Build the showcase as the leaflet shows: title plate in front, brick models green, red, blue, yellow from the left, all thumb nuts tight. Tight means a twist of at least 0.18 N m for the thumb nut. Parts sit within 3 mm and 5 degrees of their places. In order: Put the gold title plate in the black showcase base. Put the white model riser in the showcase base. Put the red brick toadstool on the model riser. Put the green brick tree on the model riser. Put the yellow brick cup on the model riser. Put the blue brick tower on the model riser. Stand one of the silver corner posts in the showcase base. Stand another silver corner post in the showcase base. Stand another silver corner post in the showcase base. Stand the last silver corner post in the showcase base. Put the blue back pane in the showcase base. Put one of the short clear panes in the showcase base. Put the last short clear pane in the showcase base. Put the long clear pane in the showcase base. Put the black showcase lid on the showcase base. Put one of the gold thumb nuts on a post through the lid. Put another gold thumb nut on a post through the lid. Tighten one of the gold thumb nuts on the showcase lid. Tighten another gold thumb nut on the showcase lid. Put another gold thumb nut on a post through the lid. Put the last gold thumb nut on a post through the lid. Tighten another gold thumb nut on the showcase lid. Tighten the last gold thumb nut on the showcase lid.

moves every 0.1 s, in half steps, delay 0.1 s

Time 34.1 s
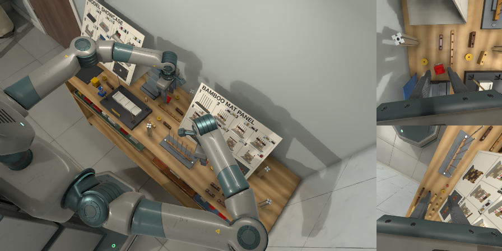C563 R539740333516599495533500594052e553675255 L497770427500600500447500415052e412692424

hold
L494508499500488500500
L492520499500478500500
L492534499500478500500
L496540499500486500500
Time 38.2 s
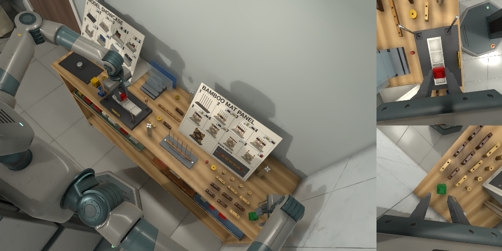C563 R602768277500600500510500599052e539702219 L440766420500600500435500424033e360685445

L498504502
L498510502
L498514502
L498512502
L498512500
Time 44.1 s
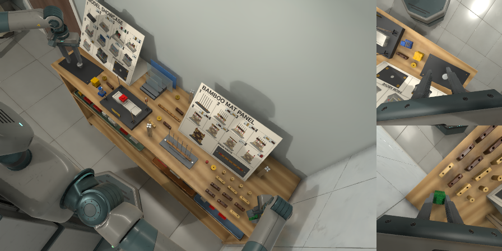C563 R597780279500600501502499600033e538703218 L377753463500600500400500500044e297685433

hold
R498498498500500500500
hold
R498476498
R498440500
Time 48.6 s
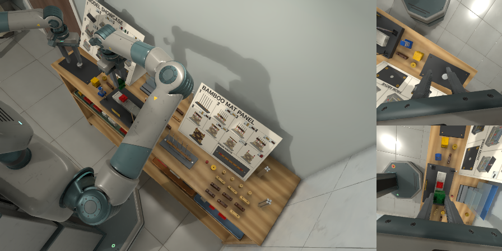C563 R440734420501600498562501579033e500651363 L376753463500600500400500500044e297685433

R472626525
R491632508
R498614500
R502588498
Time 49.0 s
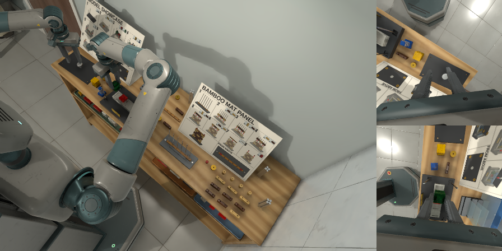C563 R432753427501600499565500576033e493662372 L376753463500600500400500500044e297685433

R500558498
hold
hold
hold
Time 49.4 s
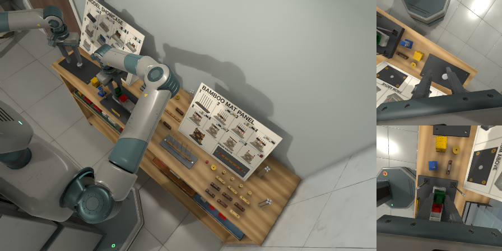C563 R432766427500600500565500576033e492670374 L376753463500600500400500500044e297685433

hold
R502498498
hold
R504498497
R505498495
hold
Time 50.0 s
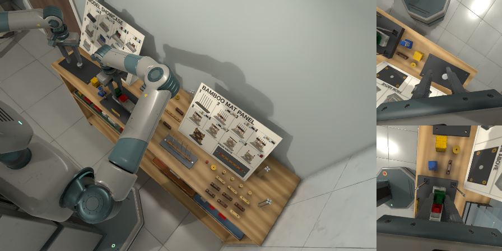C563 R432766427500600500565500576033e493670374 L376753463500600500400500500044e297685433

hold
R500498498
hold
hold
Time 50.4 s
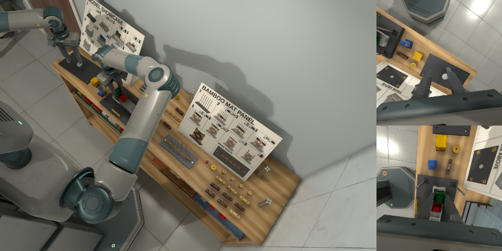C563 R433766427500600500565500576033e493670374 L376753463500600500400500500044e297685433

R499502496
R501506494
R501508494
R501510496
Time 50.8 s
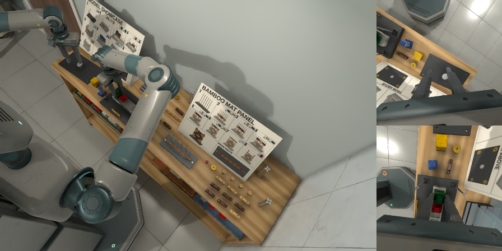C563 R432767426500600500565500576033e493670374 L376753463500600500400500500044e297685433

R499512496
R500514498
hold
R502504498
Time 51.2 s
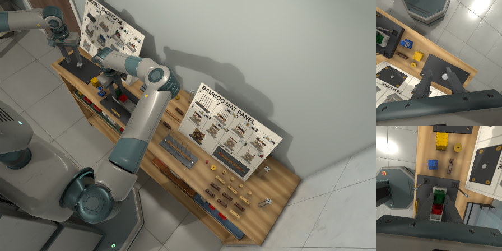C563 R432769426500600500565500576033e493672374 L376753463500600500400500500044e297685433

hold
hold
R502502498500500500514
R502502498500500500511
hold
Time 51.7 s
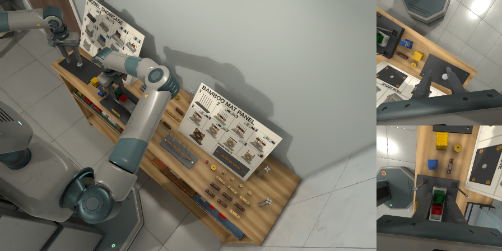C563 R432770426501600500565500576047e493672374 L376753463500600500400500500044e297685433

hold
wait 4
R499482496
R499448496
R501408496 L511504490500488502508
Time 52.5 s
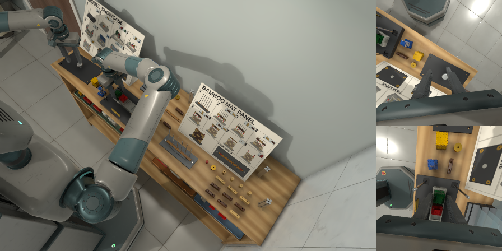C563 R432769426501600500565500576044e493672374 L376753463500600500400500500044e297685433

R501376496e499428480 L533518478500460502500
R514368486500498500496 L555532464500430502500
R539376469 L572542456502408500500
R568406446498496500500 L577548453502400500500e559514527
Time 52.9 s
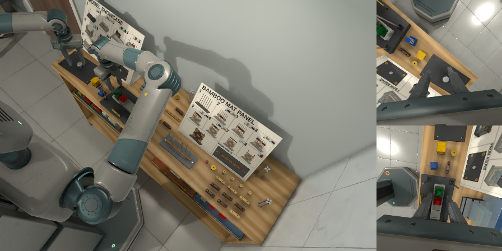C563 R433751426501600500564499577044e494660371 L381756461500600499402499481052e300686435

R595442425 L577550453502398500500e563514526
R609474413498496500500 L568548458500410500500
R616490407500496500500 L548544470500432500500
R616498406500496500500e606496407 L529534481500456498500
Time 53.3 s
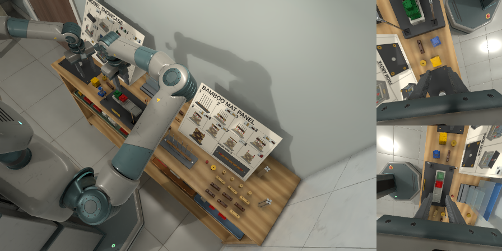C563 R447739415500600500563500578040e508652359 L394765453499600500429499429052e311688440

R618500405498496500500e601500402
R618500405498496498500
R618500405498496498500
R618502405498496498500
